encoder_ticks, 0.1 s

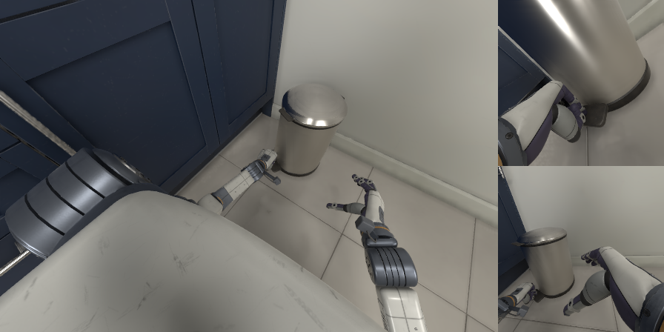R joints -2 25 -32 124 -1 -40 70, 475 -32 324, 35 68 -64, 93 -19 30, 96, tips 15 -12 123, 21 106 124, 4 106 125, -13 107 122, -28 104 102. L joints 8 8 -4 63 -22 -10 34, 612 277 54, 43 4 -90, -90 -9 -43, 0, tips 21 -44 80, 17 -47 124, 6 -43 75, -10 -40 66, -22 -39 59. Torso joints 141. Camera 106 43 840, 44 33 -83, 60 -80 0
2024,2328,1684,3464,2036,1592,2846,96,15,-12,123,21,106,124,4,106,125,-13,107,122,-28,104,102,2143,2142,1997,2760,1800,1937,2432,0,21,-44,80,17,-47,124,6,-43,75,-10,-40,66,-22,-39,59,141

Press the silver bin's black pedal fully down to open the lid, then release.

2025,2327,1683,3462,2037,1591,2846,96,15,-12,123,21,106,124,4,106,125,-13,107,122,-28,104,102,2153,2124,2023,2713,1777,1972,2426,0,22,-45,81,17,-48,125,6,-43,75,-10,-40,66,-22,-39,59,141
